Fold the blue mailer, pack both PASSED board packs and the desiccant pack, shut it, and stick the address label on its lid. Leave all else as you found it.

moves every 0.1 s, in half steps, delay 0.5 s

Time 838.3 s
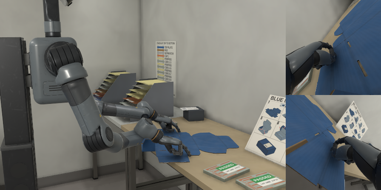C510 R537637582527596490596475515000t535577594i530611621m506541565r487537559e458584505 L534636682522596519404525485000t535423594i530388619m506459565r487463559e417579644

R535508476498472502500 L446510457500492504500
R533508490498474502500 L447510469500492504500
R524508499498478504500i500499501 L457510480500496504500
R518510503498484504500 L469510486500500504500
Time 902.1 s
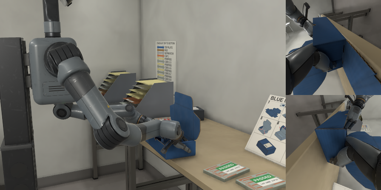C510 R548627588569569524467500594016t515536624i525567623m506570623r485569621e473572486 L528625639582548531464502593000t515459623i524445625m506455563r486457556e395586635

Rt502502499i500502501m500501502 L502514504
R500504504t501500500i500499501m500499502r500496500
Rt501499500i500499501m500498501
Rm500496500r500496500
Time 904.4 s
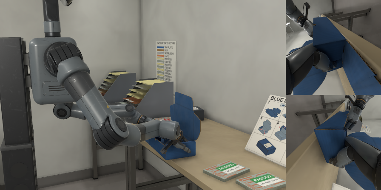C510 R548627588569568524467500594005t516535623i524556624m506557624r487556621e473572486 L528625639582548531464502593000t515459623i524445625m506455563r486457556e395585635

R502542498500500496500
R500546498500500492500
R500548498501500488500
R500550496503498486500
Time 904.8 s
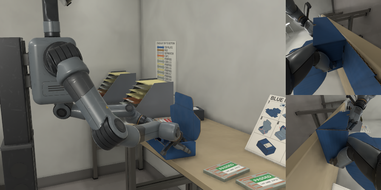C510 R548629589570567525467499594005t514534623i524555624m506556623r487556621e472573487 L528625639582548531464502593000t515459623i524445625m506455563r486457556e395585635

R500550496503498486500t504515496m500499500
hold
hold
R504540492502498492500t504519494i500494498m500498499 L506512502495502512500t504483494i499515494
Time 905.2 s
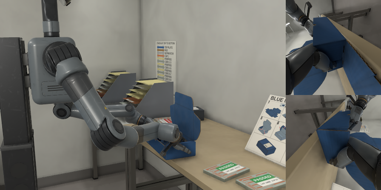C510 R548629589571565525468499595005t514533624i524554623m506555623r487555621e471574488 L528625639582548531464502593000t515460623i524445625m506455563r486457556e396585636

R504528490500498498500t505527490i499490496m500496498r500497499 L508510502491502528500t505476490i498522489m500500501r500500501
R506518490500498498500t506528489i499489495 L510506502488502533500t506474489i498524488
R506512494500496500500m500495498 L508504502488500535500e538496504
R508510494500492498500i499488495 L504506500488494533500
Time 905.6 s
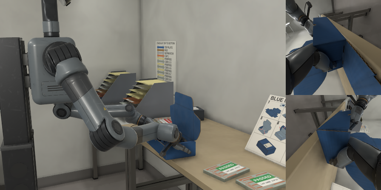C510 R548629589572565525468499595005t514533624i524554623m506555624r487555621e470575489 L528625639582548531464502593000t515460623i524445625m506455563r486457556e396585635

R510510497502488498500 L500506494491490528500
R512512501502484498500 L493508490495488518500
R514512503502482498500 L485510487498486508500
R512512505502480500500 L483510487500484504500t506476489i498525487m500500499r500500499
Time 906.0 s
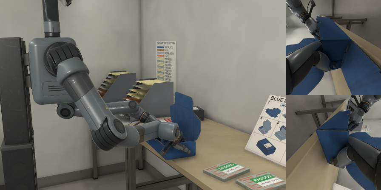C510 R548629589570568524468500595004t514535623i524554624m506555624r487555621e471574488 L528625640572564527464502593000t514458623i524445625m506455564r486457557e399585636

R512512505502480500500 L483510489500482504500e477506477
R512512503500482500500e555438513 L485510489500484504500e479504485
R508512500500486500500e537458514 L489510489500490502500e482502491
Re520478509 L494510492500494502500e492502494
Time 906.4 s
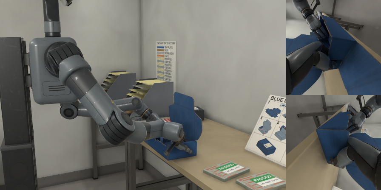C510 R549629588568567529460500592004t514534623i524554624m506555624r487555621e478568485 L527625639559576528456501590000t515458623i524445625m506455564r486457557e404585634

hold
hold
hold
R500510502t502514496i500494498m500497499r500498499 L500508498t503488495i499513494
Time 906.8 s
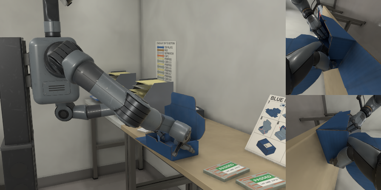C510 R552629589564567537450500586004t514534623i524554624m506555624r487555621e491555486 L523625637555576534446501584000t514458623i524445625m506455563r486457556e399587629

R500508502t500501500i500499500m500499500r500499500 L500506498t500499500i500501500
R500506502t500499500i500501500m500501500r500501500 L502504498t500501500i500499500
R498498500500498500500t500499500i500502500m500502500r500502500 L502498500t500501500i500499500
R492478496496498506500t500499500i500503500m500503500r500503500 L502486502t500502500i500498500
R486456493491498514500t500498500i500503500m500503500r500503500 L500474502t500502500i500498500
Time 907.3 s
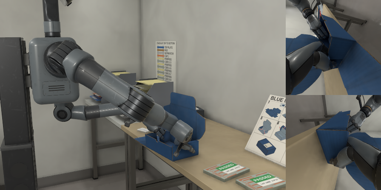C510 R552629589563567538448500586004t514534623i524554624m506555624r487555621e494551487 L522625636555576536444502583000t514458623i524445625m506455563r486457556e398587628

R480434491487500521500t501493499i501509500m500508500r499508500e521442481 L496456498t502510500i501492499m500501504r500502504
R476428491485502527500t503490499i501514500m500512500r499508500e521440485 L486444495t502512500i501491499m500500506r500503506
R476442509490512532500t503491498i501514499m500512500r499509500e518456499 L460442498496494502500m500499507r500502507
R473462529496526536500t503494499i501509499m500507500r499508500e513482513 L432450503492488506500i500497500m500500506r500501506
